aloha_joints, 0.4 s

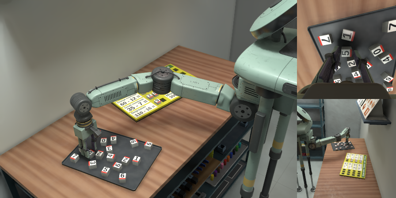R joints -15 99 -95 58 100 -90 70, 697 464 44, 0 0 -100, 6 -100 0, 40. Torso joints 612. Base. Camera -209 1060 1025, 55 -61 -57, -75 -65 -4
[-0.268, 1.721, -1.658, 1.018, 1.745, -1.574, 1.223, 0.33, 0.612, 0.000, 0.000, 0.000]

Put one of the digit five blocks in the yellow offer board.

[-0.266, 1.704, -1.659, 1.021, 1.733, -1.564, 1.224, 0.21, 0.612, 0.000, 0.000, 0.000]
